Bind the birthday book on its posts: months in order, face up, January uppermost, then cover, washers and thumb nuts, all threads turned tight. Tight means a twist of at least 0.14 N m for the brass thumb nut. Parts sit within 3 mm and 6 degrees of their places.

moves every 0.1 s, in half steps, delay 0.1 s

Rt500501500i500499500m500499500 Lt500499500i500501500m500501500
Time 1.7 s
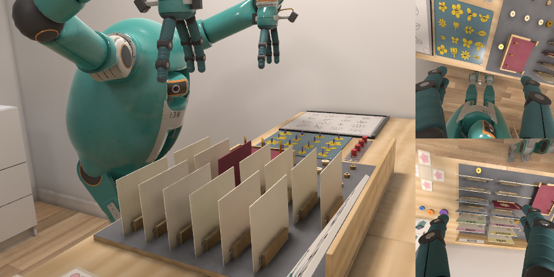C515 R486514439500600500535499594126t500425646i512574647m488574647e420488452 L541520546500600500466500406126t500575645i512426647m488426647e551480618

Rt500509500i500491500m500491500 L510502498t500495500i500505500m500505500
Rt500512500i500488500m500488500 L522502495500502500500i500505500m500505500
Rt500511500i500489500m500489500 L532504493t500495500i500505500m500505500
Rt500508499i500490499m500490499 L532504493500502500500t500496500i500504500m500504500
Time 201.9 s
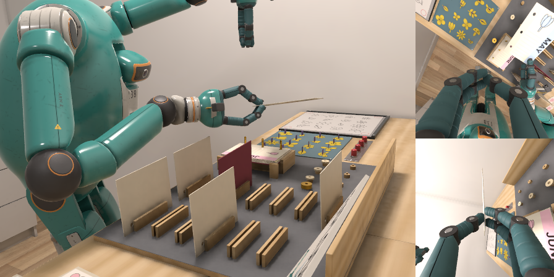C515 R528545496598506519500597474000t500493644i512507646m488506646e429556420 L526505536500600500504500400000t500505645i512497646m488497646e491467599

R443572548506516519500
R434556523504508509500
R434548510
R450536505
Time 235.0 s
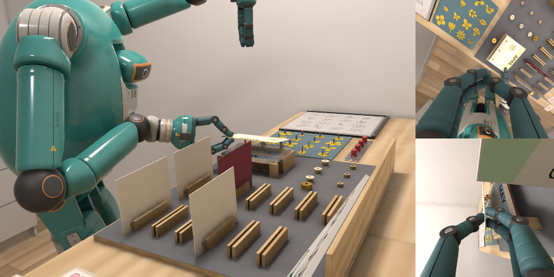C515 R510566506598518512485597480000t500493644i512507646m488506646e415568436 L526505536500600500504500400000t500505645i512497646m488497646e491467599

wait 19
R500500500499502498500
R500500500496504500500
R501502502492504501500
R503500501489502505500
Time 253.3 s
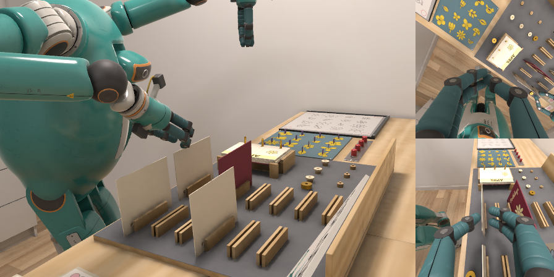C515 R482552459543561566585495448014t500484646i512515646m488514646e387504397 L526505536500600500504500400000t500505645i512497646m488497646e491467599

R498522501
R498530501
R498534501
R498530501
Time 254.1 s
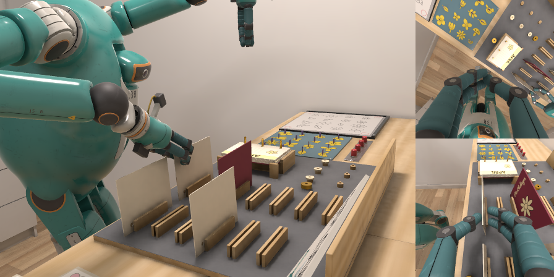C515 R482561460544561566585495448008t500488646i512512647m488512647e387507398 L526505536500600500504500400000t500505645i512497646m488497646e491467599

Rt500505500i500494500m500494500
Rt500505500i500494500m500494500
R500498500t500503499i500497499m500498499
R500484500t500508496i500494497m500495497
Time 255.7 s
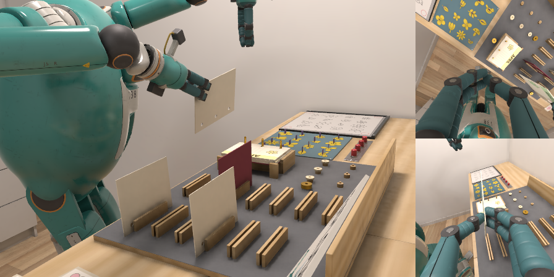C515 R495527466555540573573520434000t500493645i512507647m488507646e393501395 L526505536500600500504500400000t500505645i512497646m488497646e491467599

R562516531545530506500
R562516531544530504500
R561514532545528506500
R559516533545528506500
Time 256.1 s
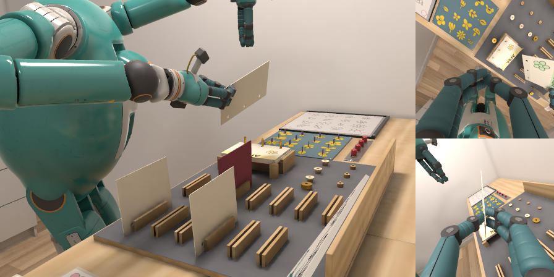C515 R511530474571516569555549432000t500493645i512507647m488507646e407512395 L526505536500600500504500400000t500505645i512497646m488497646e491467599

R558518535545530506500
R552518538544530509500
R545520541541530512500e564564526
R538526544540532515500
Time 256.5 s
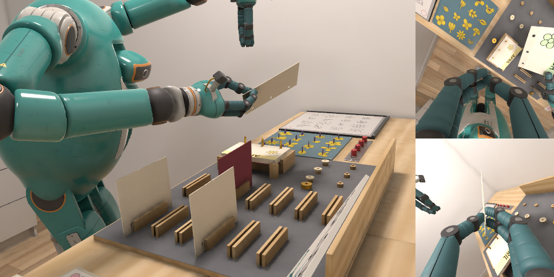C515 R522534480583501556539571441000t500493645i512507647m488507646e417523397 L526505536500600500504500400000t500505645i512497646m488497646e491467599

R530530548538532516500
R519534553535532519500
R508538556533534525500
R498544558530534528500
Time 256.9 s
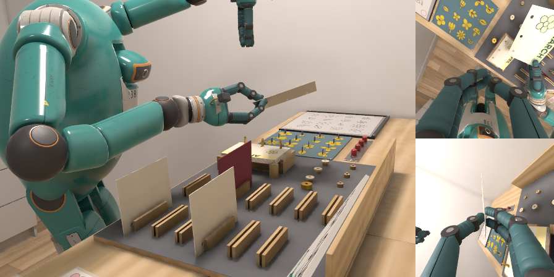C515 R528541491594500534515589458000t500493645i512507647m488507646e429542408 L526505536500600500504500400000t500505645i512497646m488497646e491467599

R488550560528532529500
R467556554524526524500
R447560544520520520500
R435556527512512512500e439538545
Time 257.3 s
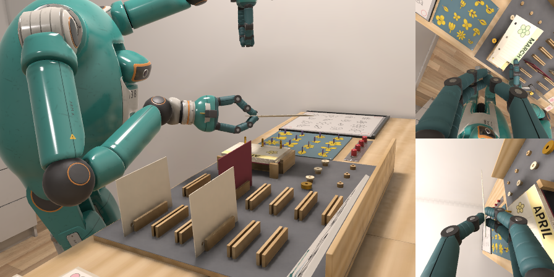C515 R523553503598515514489597476000t500493645i512507647m488507646e431563430 L526505536500600500504500400000t500505645i512497646m488497646e491467599

R433548513
R450536505
R467524504
R484510503
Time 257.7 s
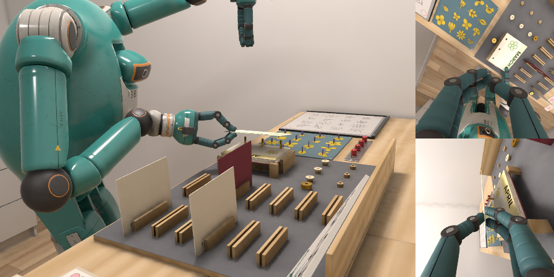C515 R510563506598518511485597480000t500493645i512507647m488507646e416569436 L526505536500600500504500400000t500505645i512497646m488497646e491467599

R496504500
hold
hold
hold
hold
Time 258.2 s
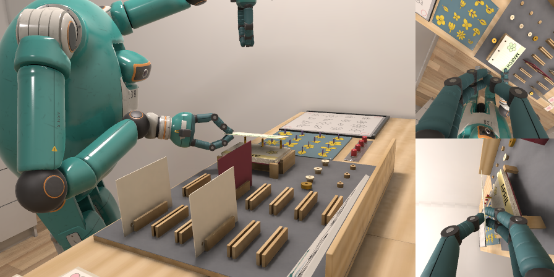C515 R509564506598518511485597480000t500493645i512507647m488507646e416569436 L526505536500600500504500400000t500505645i512497646m488497646e491467599

hold
hold
hold
hold
Ri500488494m500490496
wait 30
Rt500513493i500489495
R500500500500502500500
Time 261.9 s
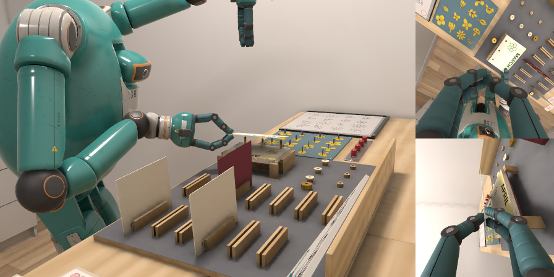C515 R509564506598518511485597480000t500493645i512506646m488507647e416569436 L526505536500600500504500400000t500505645i512497646m488497646e491467599

R499504498504506500500
R498506496506506499500
R499506498
R500506500502502499500
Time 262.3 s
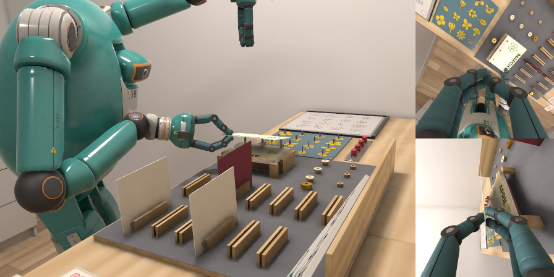C515 R509565506598517509484597483000t500493645i512506646m488507647e414569438 L526505536500600500504500400000t500505645i512497646m488497646e491467599

R500504500
hold
hold
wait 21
R502502499495498504500
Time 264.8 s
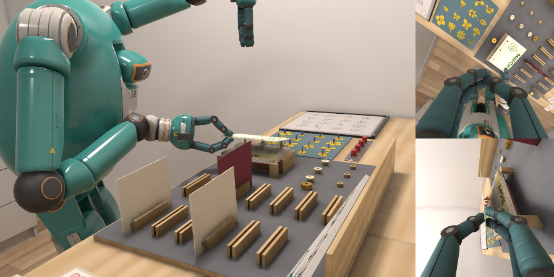C515 R509565506598517508485597484000t500493645i512506646m488507647e413570438 L526505536500600500504500400000t500505645i512497646m488497646e491467599

R503502501492498506500
R503502503488500508500
R502502504488500508500
R501500502492500506500
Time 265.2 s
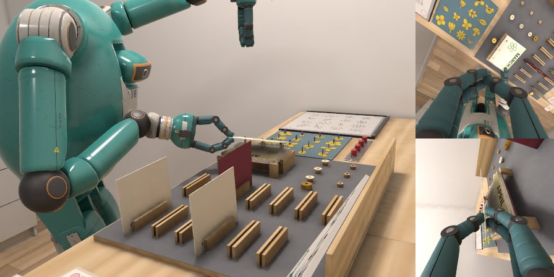C515 R510566506597522507480595477000t500493645i512506646m488507647e416570439 L526505536500600500504500400000t500505645i512497646m488497646e491467599

hold
hold
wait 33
Rt500508496i500494497m500493497
Rt500501500i500499500m500499500
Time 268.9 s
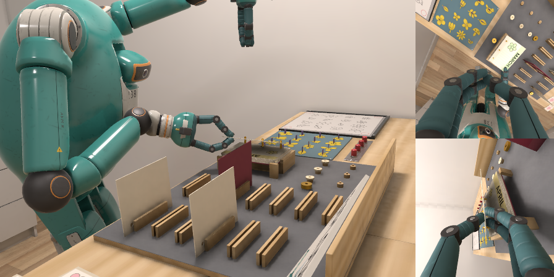C515 R510566506597524507478594475000t500493645i512506646m488507647e417570439 L526505536500600500504500400000t500505645i512497646m488497646e491467599

Rt500499500i500501500m500501500
Rt500498500i500502500m500503500
Rt500497499i500503499m500504499
Rt500494500i500506500m500506500
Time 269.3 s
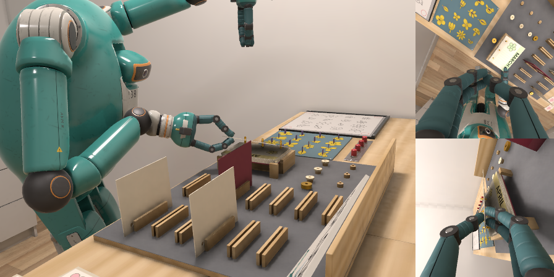C515 R510566506597524507478594475000t500491646i512508647m488508647e417570439 L526505536500600500504500400000t500505645i512497646m488497646e491467599

hold
hold
Rt500498500
hold
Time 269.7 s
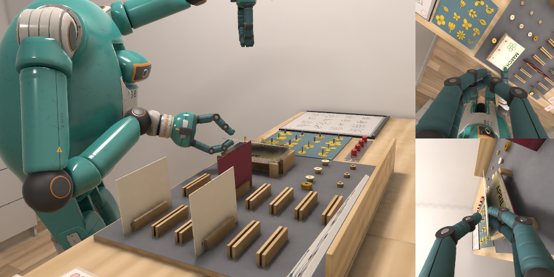C515 R510566506597524507478594475011t500486645i512514647m488514647e417570439 L526505536500600500504500400000t500505645i512497646m488497646e491467599

R494500501
R480498505
R468496508
R464494508
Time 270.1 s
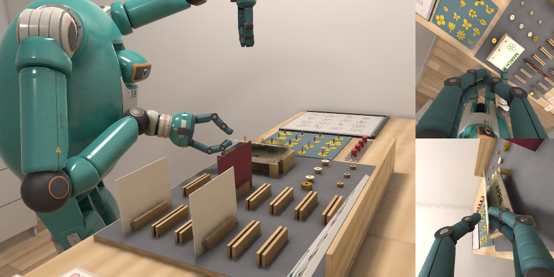C515 R508566507597524507478594475013t500485645i512514647m488514647e416570439 L526505536500600500504500400000t500505645i512497646m488497646e491467599

R476492506t500499500i500501500m500501500
R504488498
R531482490
R556472483e559492489
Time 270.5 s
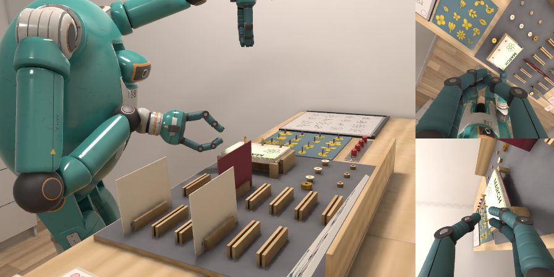C515 R505564507597524507478594475014t500484645i512515647m488515647e415570440 L525505536500600500504500400000t500505645i512497646m488497646e491467599

R571462481e576488488
R581454481499498498500e583484489
R578452478496494495500e574474475
R562450468490482487500
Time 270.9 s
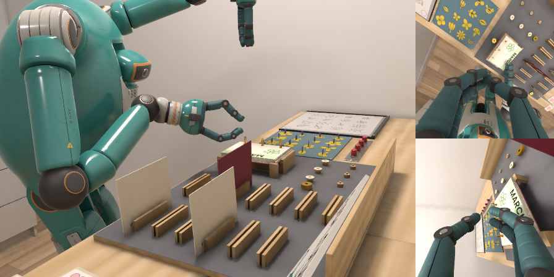C515 R518556504597524507479594474014t500484645i512515647m488515647e428568438 L526505536500600500504500400000t500505645i512497646m488497646e491467599

R539448456486472480500
R518454448484466474500
R501460445480462474500
R485466439476460476500e451380392
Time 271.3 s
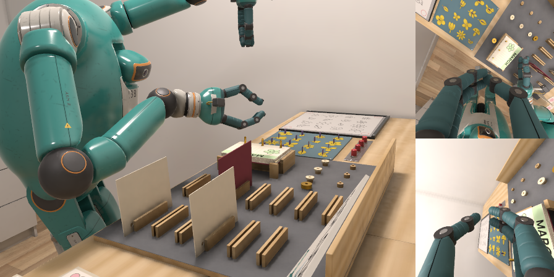C515 R528545495596511524498593463014t500484645i512515647m488515647e433554419 L526505536500600500504500400000t500505645i512497646m488497646e491467599

R470474433473462479500e440368406
R453486431468464484500e422378430
R441494432465466485500
R432502432462470489500
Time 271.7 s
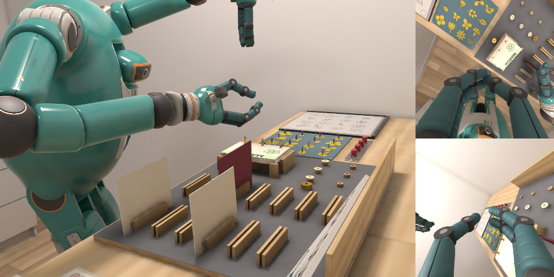C515 R522538481587505549525582448014t500484645i512515647m488515647e420526399 L526505536500600500504500400000t500505645i512497646m488497646e491467599

R428506429461472491500
R424506425460472489500
R420508420459472488500
R419506418457472488500e412498529
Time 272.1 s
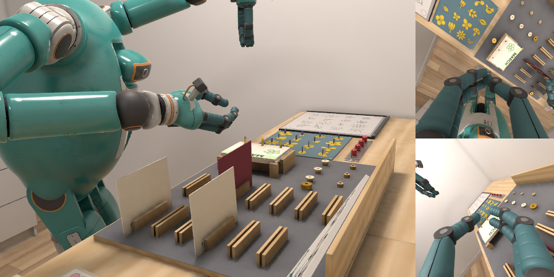C515 R506539466575516565544561434014t500484645i512515647m488515647e393522399 L526505536500600500504500400000t500505645i512497646m488497646e491467599

R420504420458470490500e430482521
R419504423460470489500e443480519
R420506424460470489500
R420502424459470488500
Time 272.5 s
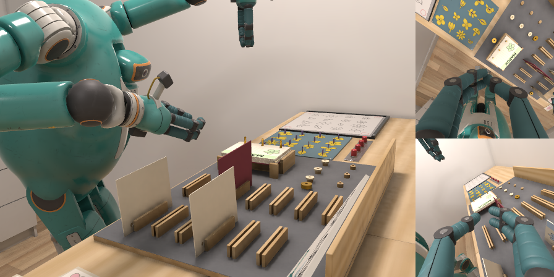C515 R487541448562534571562535430014t500484645i512515647m488515647e376519405 L526506536500600500504500400000t500505645i512497646m488497646e491467599

R420504424459470488500
R422504424460470489500
R427508430463472490500
R443524447470478492500
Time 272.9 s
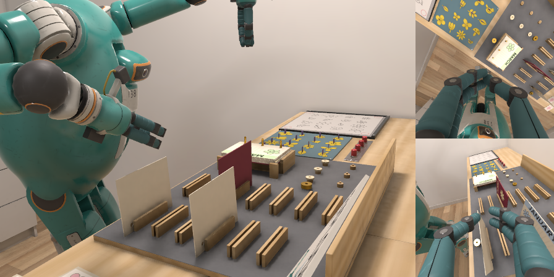C515 R469542431549552570578509439014t500484645i512515647m488515647e368514408 L526505536500600500504500400000t500505645i512497646m488497646e491467599

R462538464480484494500
R482538484489492496500
R496532495
R503518501e504500498
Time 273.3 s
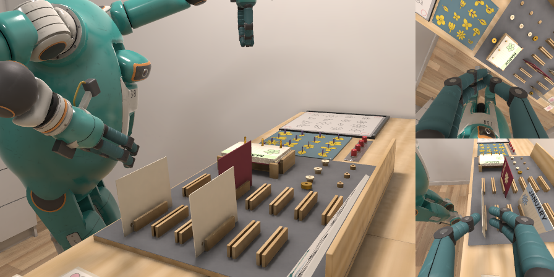C515 R459550422544562566585495448014t500484645i512515647m488515647e364516411 L526505536500600500504500400000t500505645i512497646m488497646e491467599

hold
R500500500
hold
hold
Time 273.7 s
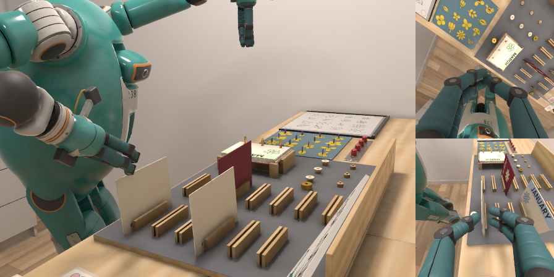C515 R459552422544562566585495448014t500484645i512515647m488515647e364515411 L526505536500600500504500400000t500505645i512497646m488497646e491467599

hold
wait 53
R500512500
R497524499
R497530499
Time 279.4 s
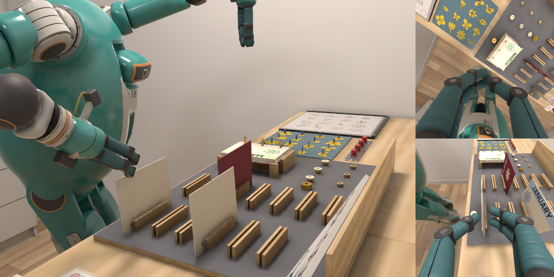C515 R459554422544562566585495448014t500484645i512515647m488515647e364515411 L526505536500600500504500400000t500505645i512497646m488497646e491467599

R499534498
R499530498
R500522500t500504500i500495500m500495500
R500512500t500505500i500494500m500494500
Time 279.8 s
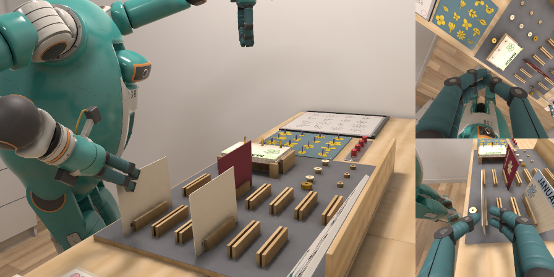C515 R459560422544562566585495448014t500484645i512515647m488515647e364519412 L526505536500600500504500400000t500505645i512497646m488497646e491467599

Rt500505500i500494500m500494500
Rt500505500i500494499m500494499
R500500500t500505500i500494499m500494499
Rt500505500m500495500
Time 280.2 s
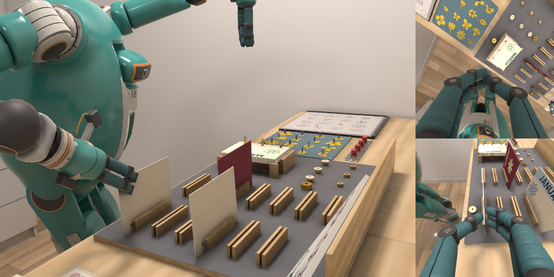C515 R459561422544562566585495448001t500490645i512508647m488508647e365519412 L526505536500600500504500400000t500505645i512497646m488497646e491467599

R500498500t500502499i500498499m500499499
R500484500t500507496i500495497m500495497
R500466500t500512493i500491495m500491495
R500446500t500513493i500490495
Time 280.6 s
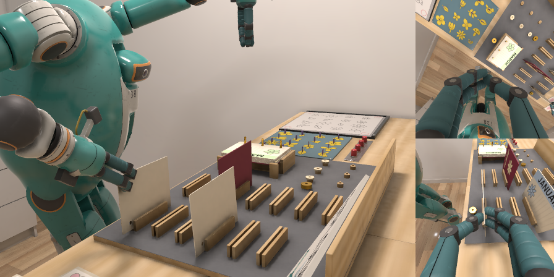C515 R459559422544562565585495448000t500492645i512507646m488506646e364519412 L526505536500600500504500400000t500505645i512497646m488497646e491467599

R500426500m500491496
R500412500e504488494
R503402503e509494491
R513402509505502502500e522504486
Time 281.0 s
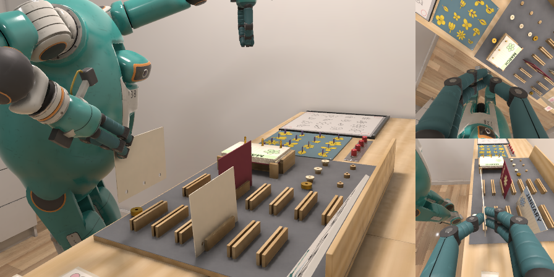C515 R459541422544562565585495448000t500493644i512506646m488506646e364514411 L526505536500600500504500400000t500505645i512497646m488497646e491467599

R526414523513506505500e530500480
R555450548526512510500e537494475
R580486569537518514500
R589506580541522517500
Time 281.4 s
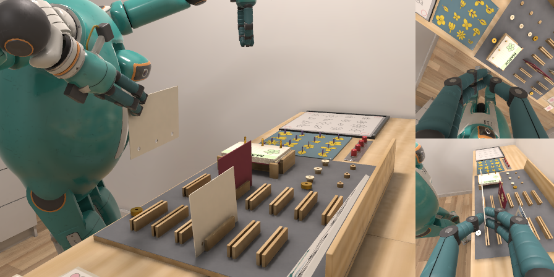C515 R470527432545553572580511441000t500493644i512506646m488506646e373513405 L526505536500600500504500400000t500505645i512497646m488497646e491467599

R593512585543524518500
R592514586542524516500
R591514584542524516500e563508478
R593514583542524516500
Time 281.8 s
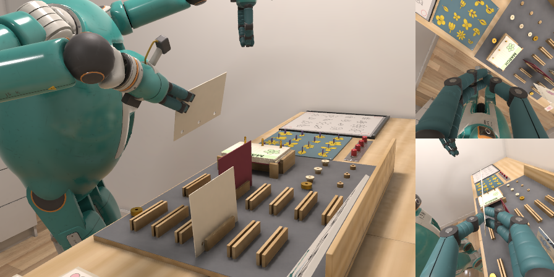C515 R488528448551537578568537437000t500493644i512506646m488506646e382515401 L526505536500600500504500400000t500505645i512497646m488497646e491467599

R593516585543524518500
R592514586543524518500
R591514584541524517500
R591516584541524517500
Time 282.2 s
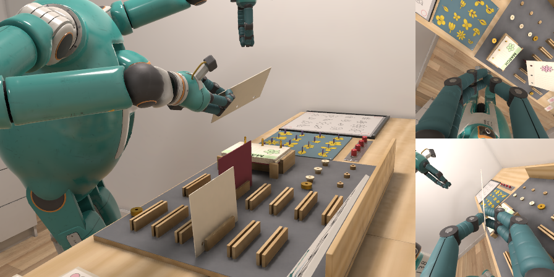C515 R509531467560519577551565444000t500493644i512506646m488506646e400518397 L526505536500600500504500400000t500505645i512497646m488497646e491467599

R586518584541526517500
R574520581539530518500
R556524576534534517500e601504514
R536530565530540517500e589514521
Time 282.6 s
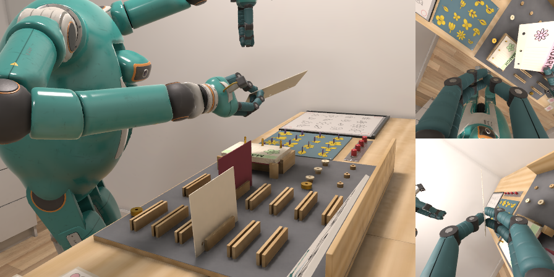C515 R527534485573505568531586459000t500493644i512506646m488506646e423523398 L526505536500600500504500400000t500505645i512497646m488497646e491467599

R521538556526544519500e575540534
R505542550522546519500
R492542545517546519500
R480546542515546519500
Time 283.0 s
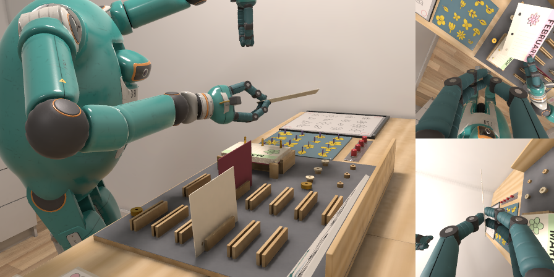C515 R531542496591506541507595471000t500493644i512506646m488506646e440532405 L526505536500600500504500400000t500505645i512497646m488497646e491467599

R472546539513546518500e503624604
R457550535511540515500
R443556530510530513500
R436552518505516506500
